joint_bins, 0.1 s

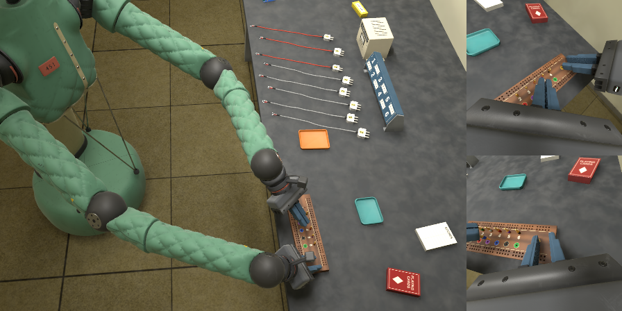R joints 67 12 -25 40 -114 68 -51, 1171 -172 831, 45 62 -64, 81 -59 0, 20. L joints 69 8 -57 66 -149 66 35, 1095 -86 873, 72 -18 -67, -24 -97 0, 2. Torso joints 523. Camera 1190 -702 2075, -27 50 -83, 88 48 1

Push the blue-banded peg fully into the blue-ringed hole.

128 128 128 128 128 128 128 46 128 128 128 128 128 127 128 0 128
